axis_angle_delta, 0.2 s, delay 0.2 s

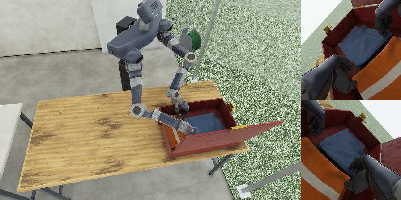R 596 -295 96, -6 -8 -100, 62 78 -10, 35, tips 15 22 124, 21 72 126, 4 72 125, -13 73 122, -28 74 109. L 462 -148 95, -9 -6 -99, -85 -52 10, 35, tips 14 -22 124, 21 -72 125, 4 -72 125, -12 -72 122, -28 -74 109. Base. Camera 624 -936 1262, -29 53 -80, 85 52 3

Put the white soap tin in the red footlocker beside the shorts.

right position: 0.1 -0.2 4.6; rotation: 0.82 -0.57 0.00 4.3; gripper: 4.7; thumb: 0.0 -0.7 0.0; index: 0.0 0.6 0.0; middle: 0.0 0.7 0.0; ring: 0.0 0.7 0.0; little: 0.0 0.6 0.0
left position: -0.1 0.1 4.6; rotation: 0.56 -0.83 -0.01 4.3; gripper: 4.7; thumb: 0.1 0.7 0.0; index: 0.0 -0.7 0.0; middle: 0.0 -0.7 0.0; ring: 0.0 -0.7 0.0; little: 0.0 -0.7 0.0
base: 0.0 0.0 0.0
